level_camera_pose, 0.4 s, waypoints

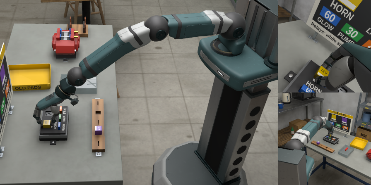R -293 1149 1142, -4 98 -19, -99 -7 -13, 21, tips 14 28 124, 17 65 124, 3 64 124. Base. Camera 1206, 4 64 76, 100 -7 0
R427787536496598481401493487021t500500500i500500500m500500500 B500500500

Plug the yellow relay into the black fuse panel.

R427786536498598482401495487006t506542480i503473489m501487495
